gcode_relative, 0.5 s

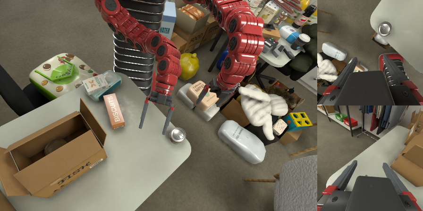R 744 145 931, 80 -14 -58, -15 -99 3, 80. L 606 375 948, 0 0 -100, 0 -100 0, 80. Camera 1006 83 1531, -52 11 -85, -5 99 16

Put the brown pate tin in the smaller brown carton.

T1 G91 G1 X-46.9 Y84.2 Z-60.0 A1.1 B0.3 C14.4 S79.7
T2 G91 G1 X0.4 Y-0.5 Z0.0
